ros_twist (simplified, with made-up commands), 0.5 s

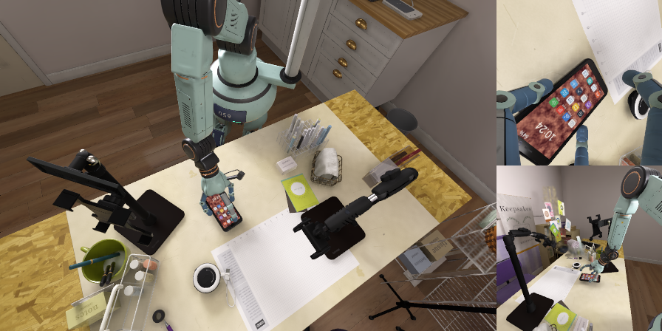R 470 108 60, 36 42 -83, 93 -24 28, 98, tips 0 -47 146, 59 35 146, -46 32 147. Camera 722 208 827, -50 -7 -87, -26 96 7

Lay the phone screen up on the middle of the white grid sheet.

twist: {linear: {x: 0.077, y: 0.193, z: 0.002}, angular: {x: 0.00, y: 0.00, z: 0.33}}
gripper: {position: 0.083}
thumb: {thumb_x: 0.000, thumb_y: 0.000, thumb_z: 0.000}
index: {index_x: 0.000, index_y: 0.000, index_z: 0.000}
middle: {middle_x: 0.000, middle_y: 0.000, middle_z: 0.000}
